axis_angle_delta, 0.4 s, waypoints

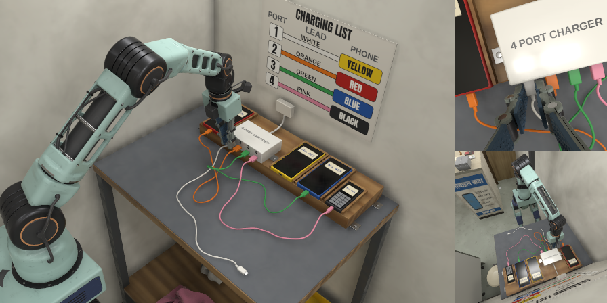R 642 37 922, 18 0 -98, -2 -100 0, 15. Base. Camera -196 -740 1843, 56 52 -65, 69 -72 2

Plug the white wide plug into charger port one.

position: -0.3 0.0 0.0; rotation: 0.01 1.00 -0.03 0.5; gripper: 2.5
base: 0.0 0.0 0.0
